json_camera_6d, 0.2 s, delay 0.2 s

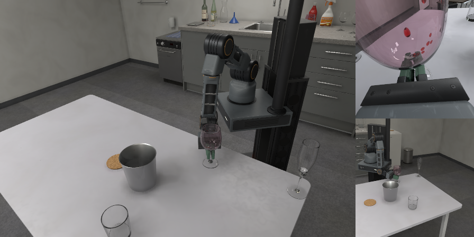R 131 142 924, -3 65 -76, -100 3 6, 7. Camera 1433, -6 -85 -52
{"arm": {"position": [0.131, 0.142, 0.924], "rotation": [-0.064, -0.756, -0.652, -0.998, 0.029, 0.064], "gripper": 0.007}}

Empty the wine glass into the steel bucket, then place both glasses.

{"arm": {"position": [0.133, 0.166, 0.938], "rotation": [-0.059, -0.757, -0.651, -0.998, 0.028, 0.058], "gripper": 0.000}}
